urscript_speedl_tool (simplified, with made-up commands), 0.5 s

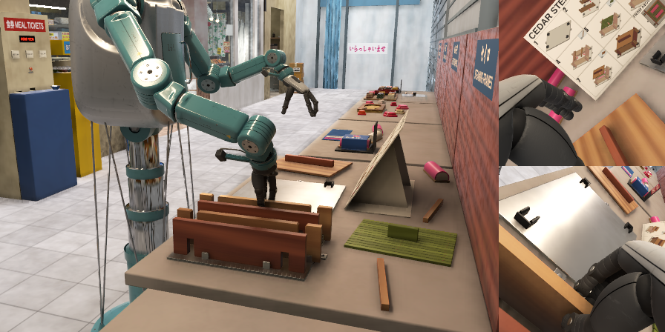R 36 387 1133, 0 100 0, 33 0 94, 10, tips 15 35 124, 22 59 125, 4 60 125. L 182 246 1785, 0 100 0, -88 0 48, 96, tips 15 12 123, 21 -106 124, 4 -106 125. Base. Camera 456, 0 25 97, 100 0 0

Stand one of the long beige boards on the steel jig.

right: speedl(in_tool([0.009, 0.021, -0.082, 0.00, 0.00, 0.10]), a=5)
right: rq_move(255)
right: set_thumb([0.000, 0.000, 0.000])
right: set_index([0.000, 0.000, 0.000])
right: set_middle([0.000, 0.000, 0.000])
left: speedl(in_tool([0.000, 0.000, 0.000, 0.00, 0.00, 0.00]), a=5)
left: rq_move(0)
left: set_thumb([0.000, 0.000, 0.000])
left: set_index([0.000, 0.000, 0.000])
left: set_middle([0.000, 0.000, 0.000])
set_base([0.000, 0.000, 0.000])
